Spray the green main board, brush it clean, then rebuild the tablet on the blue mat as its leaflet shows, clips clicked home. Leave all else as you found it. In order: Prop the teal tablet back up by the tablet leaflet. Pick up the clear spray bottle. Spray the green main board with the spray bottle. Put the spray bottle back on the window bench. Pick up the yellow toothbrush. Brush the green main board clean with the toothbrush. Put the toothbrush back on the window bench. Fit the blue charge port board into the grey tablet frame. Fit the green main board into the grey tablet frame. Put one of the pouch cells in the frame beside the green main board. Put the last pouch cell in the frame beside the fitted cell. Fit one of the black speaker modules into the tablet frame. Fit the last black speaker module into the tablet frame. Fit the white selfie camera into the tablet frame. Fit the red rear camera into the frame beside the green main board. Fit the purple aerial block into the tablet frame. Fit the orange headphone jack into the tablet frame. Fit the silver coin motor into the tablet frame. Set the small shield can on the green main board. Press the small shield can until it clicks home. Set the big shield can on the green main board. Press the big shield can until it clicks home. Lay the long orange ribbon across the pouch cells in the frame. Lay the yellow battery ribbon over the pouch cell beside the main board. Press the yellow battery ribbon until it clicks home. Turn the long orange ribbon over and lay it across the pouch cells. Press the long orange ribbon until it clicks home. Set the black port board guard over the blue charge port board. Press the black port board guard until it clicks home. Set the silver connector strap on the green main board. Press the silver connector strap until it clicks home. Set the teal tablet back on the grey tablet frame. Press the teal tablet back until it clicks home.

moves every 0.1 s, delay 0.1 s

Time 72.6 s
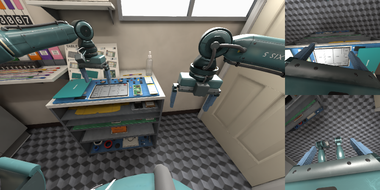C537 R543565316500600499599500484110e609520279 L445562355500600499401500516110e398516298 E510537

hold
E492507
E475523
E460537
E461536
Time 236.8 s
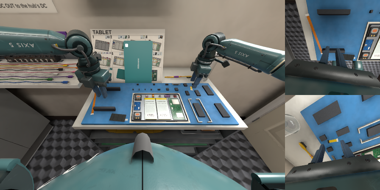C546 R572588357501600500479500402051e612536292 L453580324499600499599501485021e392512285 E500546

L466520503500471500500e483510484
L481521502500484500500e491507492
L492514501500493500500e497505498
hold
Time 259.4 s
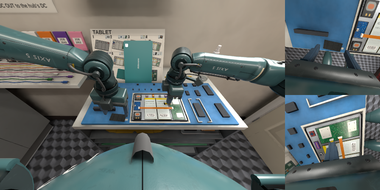C546 R532591325501600499499499400000e603538299 L473587305499600499599501489079e404507293 E500546

R500503500
R500507500
R500511500
R500512500
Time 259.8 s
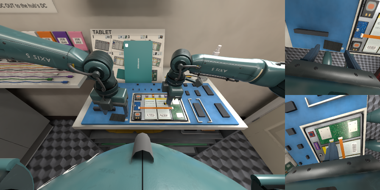C546 R532593326501600500499500400000e603538299 L473587305499600499599501489079e404507293 E500546

R500513500
hold
hold
R500502499 L504494503499507500492
R500491501499502500515 L509487506500515500471
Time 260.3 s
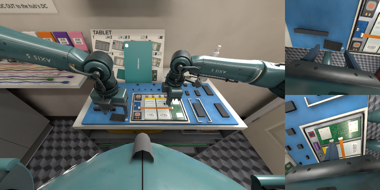C545 R532593326501600500499500400000e603539299 L473587305499600500599501489079e404507293 E500546

R504480509500511500500 L514486509500526500500
R509473518501521500535 L518489510500536500468e516499510
R514479528500532500500 L521495512500541500500e519503513
R518486534500539500533 L522498513500541500474e519506513
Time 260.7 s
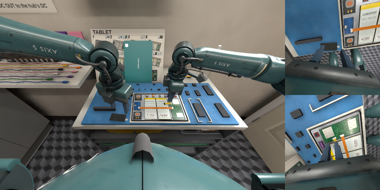C546 R534587329501600500483500401018e603536299 L479582308499600499589500455048e408507295 E500546

R519490536500542501500 L522501513500542500500e519509514
R518493536501541500526 L522503513500542500500e519511514
R518496536501541500500 L521506513500542500500e519512513
R518500536501542500500 L520510512500540499500e518514512
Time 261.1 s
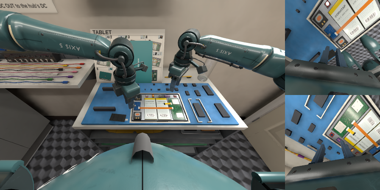C546 R542582346500600499426500433059e601533300 L489582314499600499540500408022e418511303 E500546

R519503536500542500500 L516514509501531499500e514513510
R518506534500540500500 L511516506501520500500
R513511526501530500500 L505511503500510500500
R509513518501520499500
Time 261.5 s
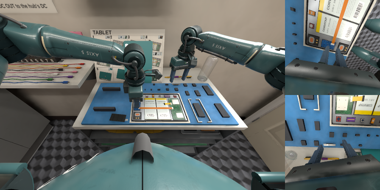C546 R549583359500600499402499480062e598534302 L495588317499600500503500400022e423516306 E500546

R504509509501510499500
hold
hold
hold
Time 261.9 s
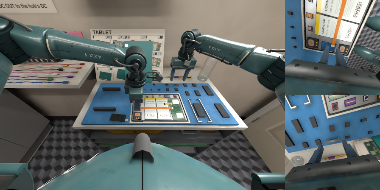C546 R551587364501600499400500500062e596535303 L495588318499600499500499400022e423516306 E500546

L500507500
L500513500
L500514500
L500510500
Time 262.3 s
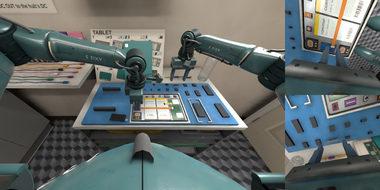C546 R551587364501600500400501499062e596535303 L495592318499600499500499400022e423518307 E500546

L500506500
hold
hold
L500500500500500500486
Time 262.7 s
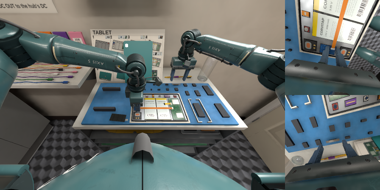C546 R551587364501600500400501499062e596535303 L495594318499600499500499400022e424519307 E500546

hold
hold
hold
hold
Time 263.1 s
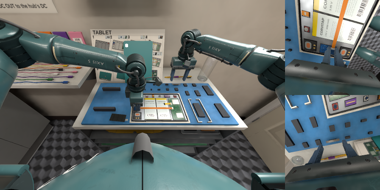C546 R551587364501600500400501499062e596535303 L495594318499600499500499400012e424519307 E500546

L500500500500500500495
hold
hold
L501499500
L501498500
L500498500
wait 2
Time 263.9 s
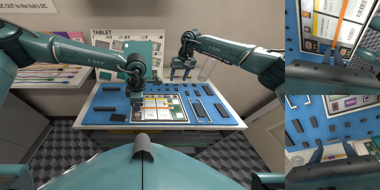C546 R551587364501600500400501499062e596535303 L495593317499600499500499400012e424519307 E500546

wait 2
L499499500
L499499500500499500500
L499500500
L500502500
L500504500
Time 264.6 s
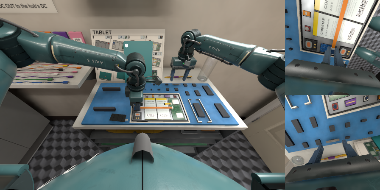C546 R551587364501600500400501499062e596535303 L495593318499600499501499400012e423519307 E500546

hold
hold
hold
L500498500
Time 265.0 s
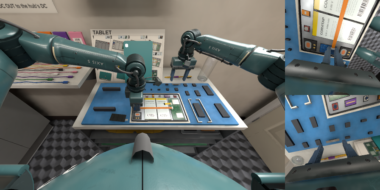C546 R551587364501600500400501499062e596535303 L495594318499600499501499400012e423519307 E500546

L499497500
hold
hold
L500502500
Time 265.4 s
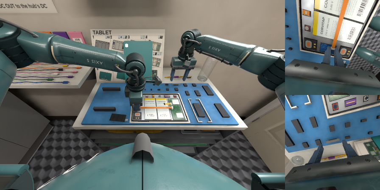C546 R551587364501600500400501499062e596535303 L495593317499600499501499400012e423519307 E500546

L500503500
hold
hold
hold
L500500500500500500510
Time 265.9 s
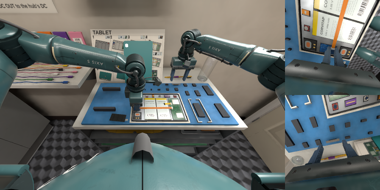C546 R551587364501600500400501499062e596535303 L495594317499600499501499400012e423519307 E500546

L500500500500500500506
hold
hold
L500498501
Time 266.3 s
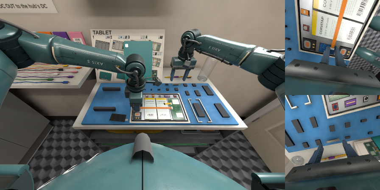C546 R551587364501600500400501499062e596535303 L495594317499600499501499400017e423519307 E500546

L500493501
L508492501
L521496501
L530499500500501500482
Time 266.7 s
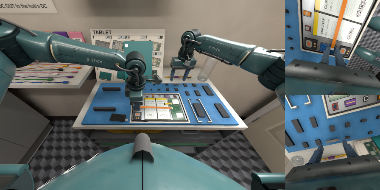C546 R551587364501600500400501499062e596535303 L497592318499600500501500400018e427519308 E500546

L533500500
L533499500
L533499500
L526500500e526499501
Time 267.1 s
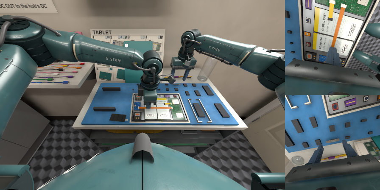C546 R551587364501600500400501499062e596535303 L509592318499600499500499400000e437519309 E500546

L513500500
hold
hold
hold
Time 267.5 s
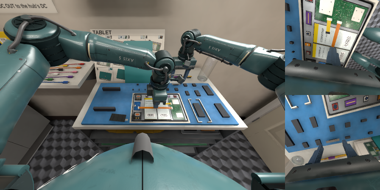C546 R551587364501600500400501499062e596535303 L516591318499600499500499400000e444519310 E500546

L500503500
L500506500
L500506500
L500503500
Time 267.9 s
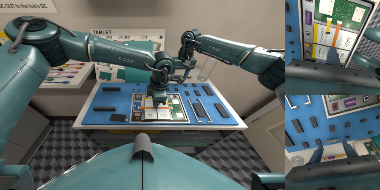C546 R551587364501600500400501499062e596535303 L516593318500600500500500400000e444520310 E500546

hold
hold
L500501499
hold
hold
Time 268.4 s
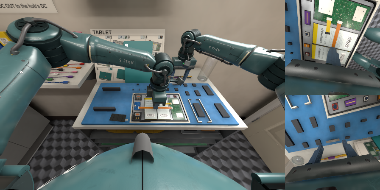C546 R551587364501600500400501499062e596535303 L516593318500600500500500400000e444520310 E500546

hold
L501495500500500500510
L498489500500500500514
L487482500
L474479501500500500513
